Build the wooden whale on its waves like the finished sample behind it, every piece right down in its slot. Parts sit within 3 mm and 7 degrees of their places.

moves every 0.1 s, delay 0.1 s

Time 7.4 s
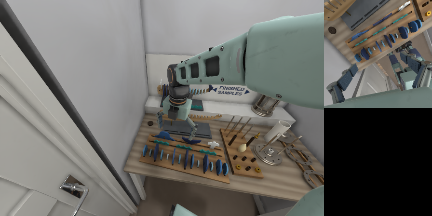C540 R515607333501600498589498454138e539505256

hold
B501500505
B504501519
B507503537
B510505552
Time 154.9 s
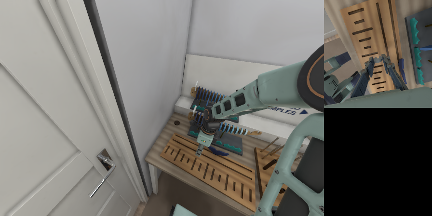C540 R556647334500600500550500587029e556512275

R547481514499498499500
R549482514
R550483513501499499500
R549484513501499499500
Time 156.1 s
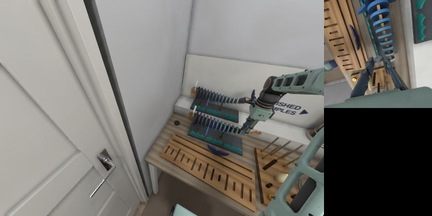C540 R620626352500600499545501589029e580522280

R534491510
R522494506
R510498503
hold
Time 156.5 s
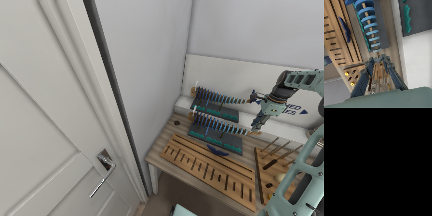C540 R633622356501600499545501589029e587529284

hold
hold
R499504500501499501500
R499510500
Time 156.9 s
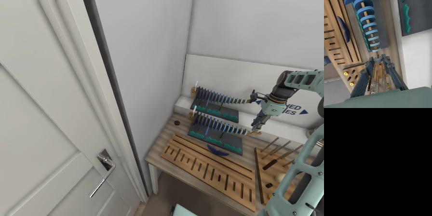C540 R633623356501600499545500590029e587529284

R500514500501500501500
R500515500
R500515500
R499516500
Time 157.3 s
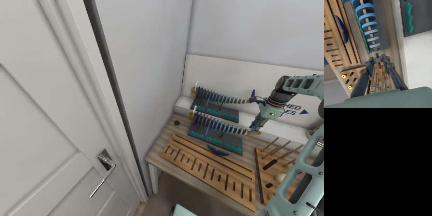C540 R633628356500600500544500590029e589530284

R500515500
R500512500
R500508500
hold
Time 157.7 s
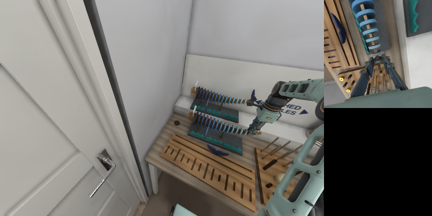C540 R633634356500600500544500590029e590532285

hold
R500501500500500500512
hold
hold
